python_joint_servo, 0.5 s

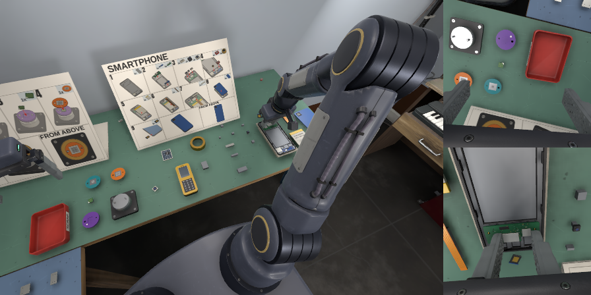R joints 22 17 -17 107 -5 31 -28, 411 -460 43, 27 -4 -96, 14 99 0, 33. L joints -19 11 -12 95 -18 77 11, 420 239 213, 0 0 -100, 0 100 0, 110. Torso joints 454. Base. Camera 35 -37 638, 50 -29 -82, -50 -87 0
right.servo_j([0.383, 0.296, -0.293, 1.860, -0.089, 0.543, -0.485])
right.gripper.move(0.033)
left.servo_j([-0.323, 0.188, -0.214, 1.658, -0.317, 1.352, 0.189])
left.gripper.move(0.110)
torso.move(0.454)
base.move(0.000, 0.000, 0.000)

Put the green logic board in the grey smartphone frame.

right.servo_j([0.377, 0.292, -0.295, 1.864, -0.093, 0.545, -0.479])
right.gripper.move(0.048)
